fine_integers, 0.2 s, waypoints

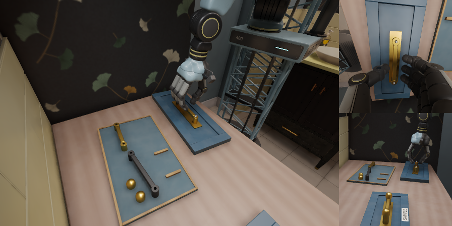R 597 0 82, 7 -3 -100, 95 -29 8, 30, tips 0 -28 176, 30 25 178, 0 26 178, -30 26 178. Base. Camera 1058 355 461, -56 -55 -61, -73 68 5
59738,42,8218,24709,18279,632,3002,0,-2762,17584,3034,2534,17760,0,2570,17826,-3034,2561,17788,0,0,0

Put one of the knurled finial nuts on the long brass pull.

59743,51,9906,24721,18263,596,3547,0,-2985,17578,3034,2703,17761,0,2827,17822,-3034,2732,17790,16,0,1
